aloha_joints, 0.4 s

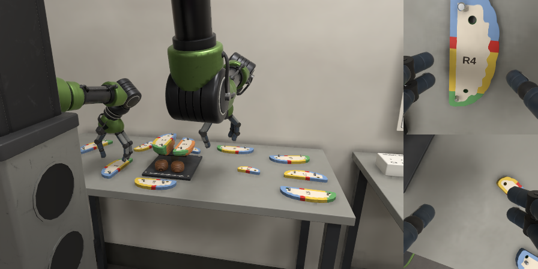R joints 7 5 93 31 -109 48, 519 -217 135, 30 -1 -95, 58 -79 19, 73, tips 0 -46 145, 12 44 147, -12 45 147. L joints -17 10 72 -38 -92 -75, 507 159 52, 0 -1 -100, 7 100 -1, 72, tips 0 45 145, 12 -44 146, -12 -44 147. Torso joints 778. Base. Camera -372 -348 452, 93 20 -32, 21 -98 0
[-0.302, 0.180, 1.262, -0.671, -1.611, -1.308, 0.57, 0.000, 0.045, 0.145, 0.012, -0.044, 0.146, -0.012, -0.044, 0.147, 0.120, 0.087, 1.629, 0.535, -1.902, 0.841, 0.58, 0.000, -0.046, 0.145, 0.012, 0.044, 0.147, -0.012, 0.045, 0.147, 0.778, 0.000, 0.000, 0.000]

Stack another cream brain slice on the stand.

[-0.302, 0.180, 1.259, -0.671, -1.608, -1.308, 0.57, 0.000, 0.045, 0.145, 0.012, -0.044, 0.146, -0.012, -0.044, 0.147, 0.347, 0.040, 1.598, 0.120, -1.927, 0.148, 0.58, 0.000, -0.046, 0.145, 0.012, 0.044, 0.147, -0.012, 0.045, 0.147, 0.778, 0.000, 0.000, 0.000]
